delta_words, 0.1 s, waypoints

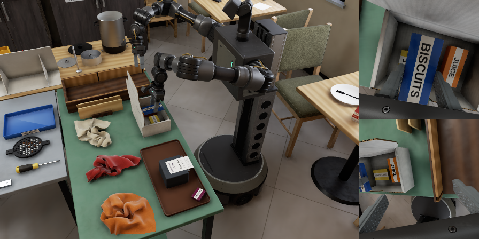R -242 984 1584, 2 90 -43, -41 40 82, 110. L -141 1075 1306, -19 98 -9, -40 1 92, 48. Base. Camera 1202, 0 67 75, 100 0 0

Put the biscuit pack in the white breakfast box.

R up 1 ccw 1 L left 31 up 1 away 70 cw 1 tipleft 1 close 6 B500500500
